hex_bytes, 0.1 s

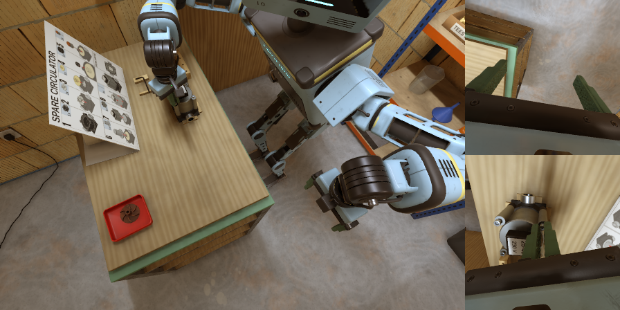R -185 690 520, 0 100 1, -69 0 -73, 8. L 247 607 136, 0 100 0, 46 0 -89, 110. Base. Camera 838, 2 91 41, 100 -3 0

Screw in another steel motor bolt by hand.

7FD7FC8018097FAA92FFF800800800800800800000800800800
